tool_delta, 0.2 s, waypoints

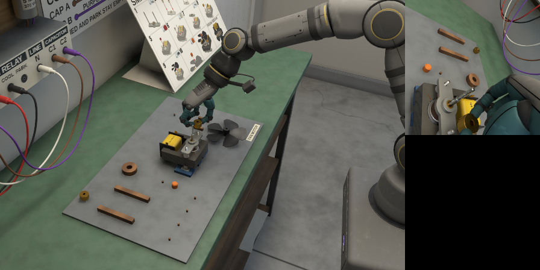R 7 651 832, 0 100 0, -91 0 -42, 8, tips 14 24 91, 15 52 92, 5 37 53. Base. Camera 1608, 2 63 77, 100 -3 0

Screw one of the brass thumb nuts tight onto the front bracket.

R500500505500500500492t500505498i501493497m500500500 B500500500
